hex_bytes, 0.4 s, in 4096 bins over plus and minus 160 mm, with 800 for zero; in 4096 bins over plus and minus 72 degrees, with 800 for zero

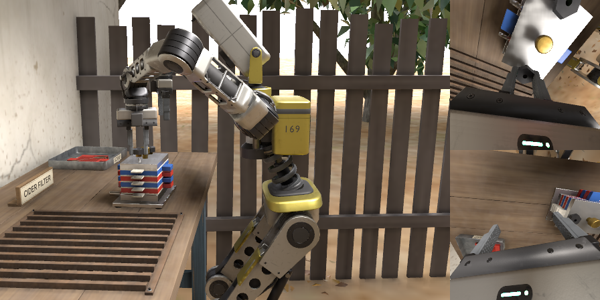R -209 229 1642, 0 100 0, 26 0 -97, 110. L -249 296 1365, 1 100 0, 99 0 17, 30. Base. Camera 461, 0 21 98, 100 0 0

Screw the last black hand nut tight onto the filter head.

800800800800800800001821807847800800800FFF800800800
